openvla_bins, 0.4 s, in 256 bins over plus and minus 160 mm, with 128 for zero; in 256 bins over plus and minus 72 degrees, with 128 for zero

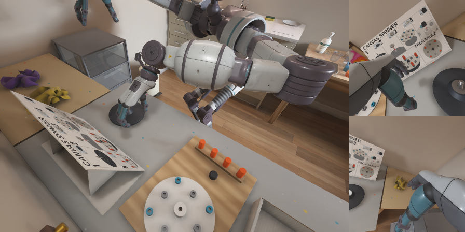R -343 -444 738, -6 69 72, -87 32 -37, 119, tips 21 -14 152, 30 130 154, 6 130 155. L -161 -2 652, -6 69 72, 61 -54 57, 83, tips 22 -2 154, 34 -105 155, 9 -107 154. Camera 1405, 6 -69 -72

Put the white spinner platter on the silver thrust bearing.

128 128 128 128 128 128 255 128 128 128 128 128 128 128 128 128 165 175 85 126 146 147 128 128 116 128 128 132 128 128 134 128
